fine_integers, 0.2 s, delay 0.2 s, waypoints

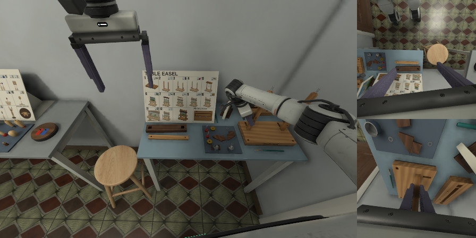R 559 -463 812, -10 -57 -81, 99 -17 0, 18. L 502 88 1135, 0 0 -100, 0 100 0, 128. Base. Head -8 48. Camera 148 -12 1359, 66 -10 -74, -15 -99 0
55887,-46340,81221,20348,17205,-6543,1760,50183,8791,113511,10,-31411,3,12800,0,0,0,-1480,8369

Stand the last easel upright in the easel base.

55892,-46319,80413,20417,17274,-6440,2960,50142,8774,113575,10,-31412,5,12800,-60,2,-6,-1455,8341
